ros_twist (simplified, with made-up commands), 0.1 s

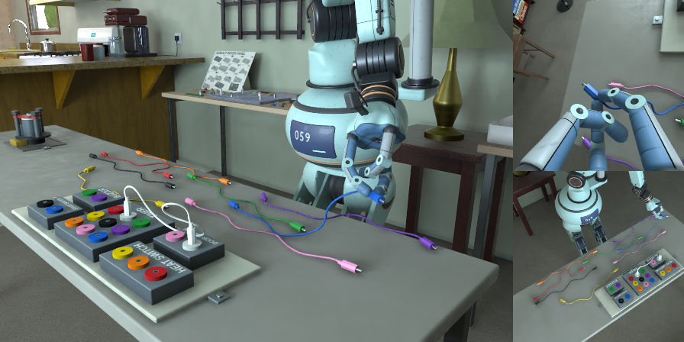R 371 376 835, 56 34 -76, -25 -80 -54, 15, tips 0 28 100, 9 2 145, -8 2 145. Base. Camera 977 730 1068, -67 -68 -28, -71 70 -1

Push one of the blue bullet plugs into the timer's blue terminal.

twist: {linear: {x: 0.062, y: -0.133, z: 0.078}, angular: {x: -0.50, y: -0.40, z: 0.25}}
gripper: {position: 0.000}
thumb: {thumb_x: 0.000, thumb_y: 0.000, thumb_z: 0.000}
index: {index_x: 0.000, index_y: 0.000, index_z: 0.000}
middle: {middle_x: 0.000, middle_y: 0.000, middle_z: 0.000}
cmd_vel: {linear: {x: 0.000, y: 0.000}, angular: {z: 0.00}}
